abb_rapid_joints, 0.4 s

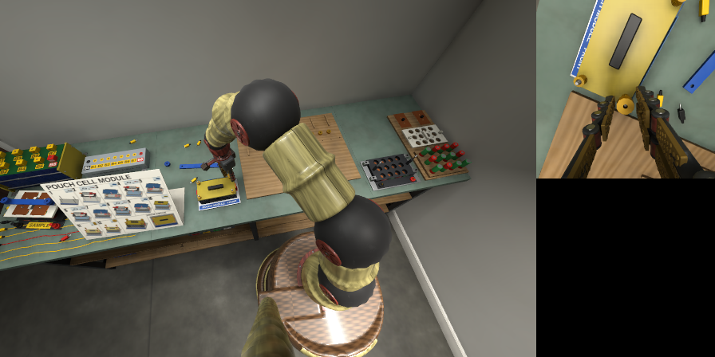R joints -35 21 37 88 0 34 90, 495 323 98, 0 0 -100, 82 57 0, 32. Torso joints 272. Camera 40 190 942, 45 -5 -89, -9 -100 0
MoveAbsJ [-34.8,20.9,36.9,87.7,-0.3,34.0,90.2], vmax, fine, tool0;
g_MoveTo 31.7;
Set_torso [271.5];

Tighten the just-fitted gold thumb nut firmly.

MoveAbsJ [-34.7,21.0,36.9,87.7,0.0,34.0,33.5], vmax, fine, tool0;
